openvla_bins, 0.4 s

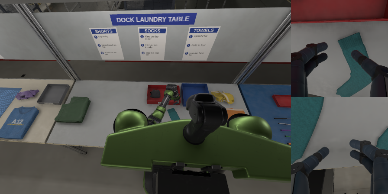R 381 339 1151, 11 55 83, 99 -3 -11, 40, tips 0 -29 145, 12 28 146, -12 28 146. L 257 61 1294, -15 52 84, 97 25 1, 46, tips 0 32 146, 12 -31 147, -12 -31 147. Base. Camera 1248, -5 -55 -83

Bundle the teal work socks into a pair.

132 129 122 129 134 150 81 128 128 128 128 128 128 128 128 128 162 150 124 126 118 73 91 128 128 128 128 128 128 128 128 128 128 128 128
